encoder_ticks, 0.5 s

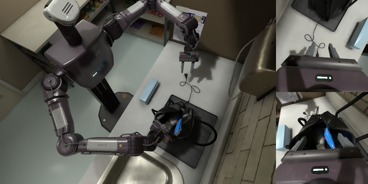R joints 77 34 -81 74 -44 26 -125, 622 5 1064, 13 83 -55, 99 -16 0, 110. L joints 119 75 -123 95 -60 25 -126, 525 355 1061, 25 -42 -87, -87 -49 -1, 45. Torso joints 801. Base. Camera 690 -219 1907, -36 29 -89, 79 60 -12
2920,2433,1129,2892,1545,2345,622,110,3403,2896,645,3125,1365,2335,619,45,801,0,0,2048

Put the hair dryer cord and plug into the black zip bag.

2919,2434,1129,2892,1545,2345,622,110,3264,2978,639,3037,1466,2361,495,45,801,0,0,2048
